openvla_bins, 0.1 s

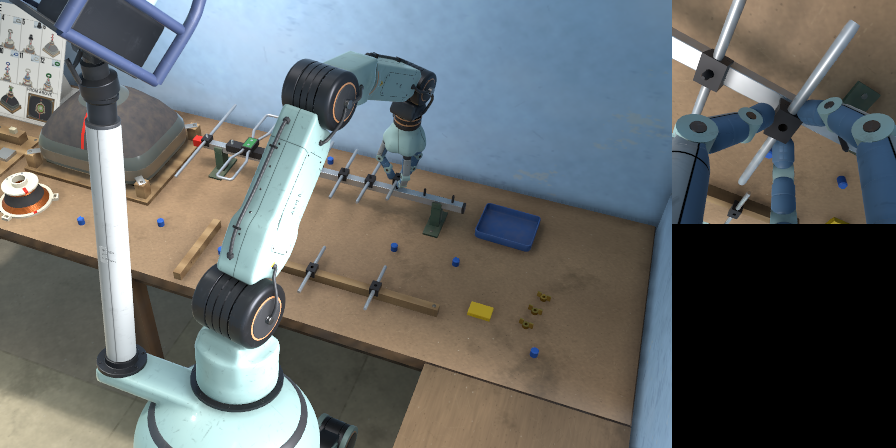R 143 -109 1715, -5 71 70, 93 30 -23, 22, tips 0 -16 146, 18 10 147, -18 10 147. Base. Camera 1915, 0 -74 -68

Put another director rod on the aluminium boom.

128 130 129 128 128 128 13 128 128 128 128 128 128 128 128 128 128 128 128
